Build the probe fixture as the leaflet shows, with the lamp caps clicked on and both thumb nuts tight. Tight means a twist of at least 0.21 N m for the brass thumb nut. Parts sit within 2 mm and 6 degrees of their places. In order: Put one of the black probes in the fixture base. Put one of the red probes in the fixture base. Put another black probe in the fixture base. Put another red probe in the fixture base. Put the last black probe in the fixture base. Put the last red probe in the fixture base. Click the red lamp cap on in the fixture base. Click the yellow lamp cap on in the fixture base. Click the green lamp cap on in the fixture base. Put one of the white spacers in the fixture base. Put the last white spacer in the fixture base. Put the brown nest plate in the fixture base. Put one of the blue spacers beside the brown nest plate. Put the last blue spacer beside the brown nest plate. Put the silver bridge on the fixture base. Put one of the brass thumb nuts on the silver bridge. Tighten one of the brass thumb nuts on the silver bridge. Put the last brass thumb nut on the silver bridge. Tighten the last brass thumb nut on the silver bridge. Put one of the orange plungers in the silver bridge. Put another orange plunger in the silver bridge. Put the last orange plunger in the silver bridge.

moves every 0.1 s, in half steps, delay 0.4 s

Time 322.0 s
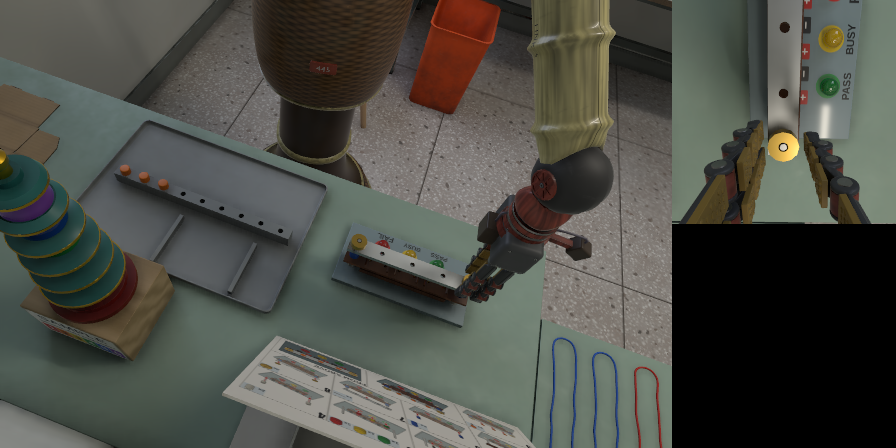C557 R581659327500600500517500598036e552524405

R497496504500410500500
R499496503500444500500
R499496503500480500500
hold
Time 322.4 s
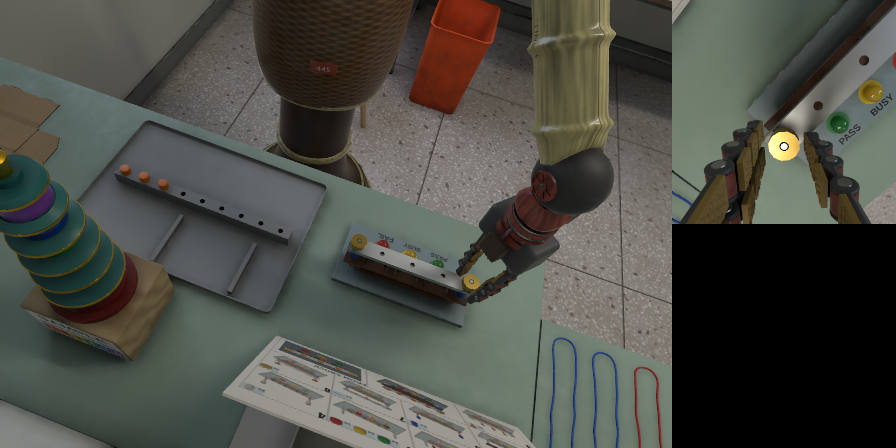C557 R581659326500600500447500584036e552524404

hold
hold
hold
hold
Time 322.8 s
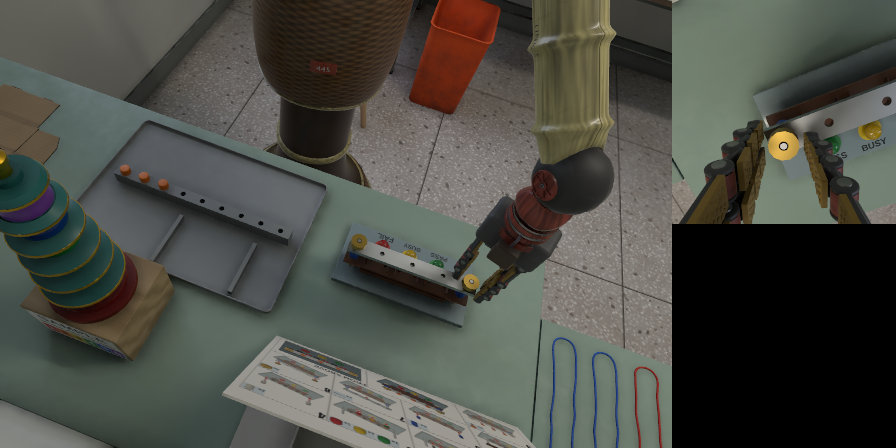C557 R581659327500600500421499561036e552524404

hold
R497496504
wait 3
R498496501500502500478
hold
R498494501499502498500
R498494501499502498500
R496494502500502500500
R496496502500508500500
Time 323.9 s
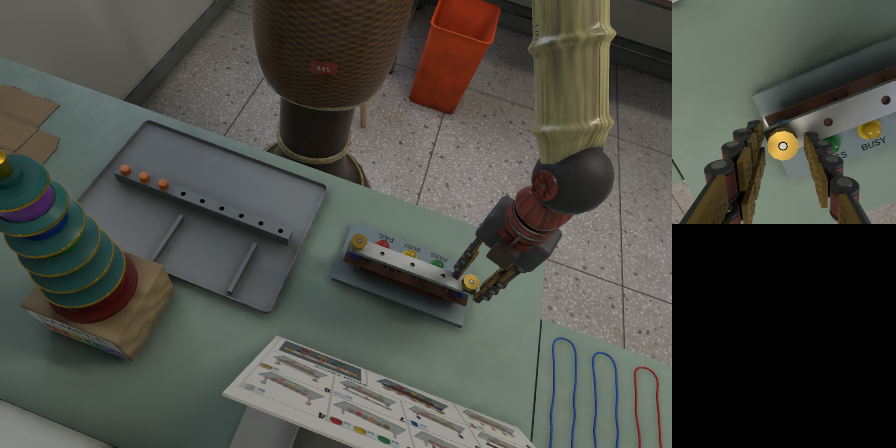C557 R581659327500600500422499562036e552524404

R499496503500534500500
R499496503500560500500
R499496503500572500500
R498496501498576501500
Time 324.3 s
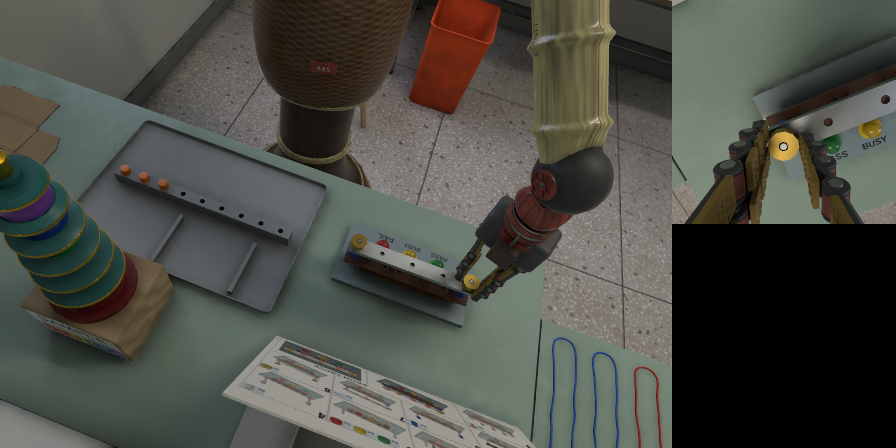C557 R580659326500600500423500564027e552524404

R496496502498576501500
R498496501500576500500
R498496501500576500500
R498496501500576500500
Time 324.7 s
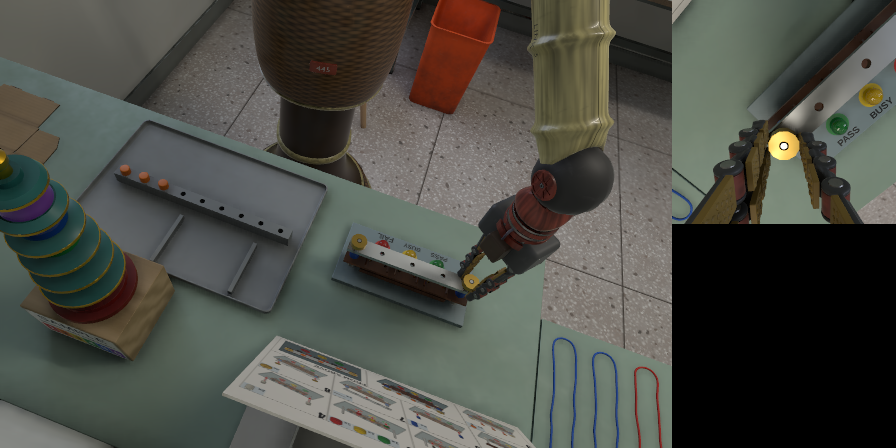C557 R581659326500600501457500591027e552524404

R496496502498576501500
R496496502498572501500
R498496501498544501500
R496496502500516500500
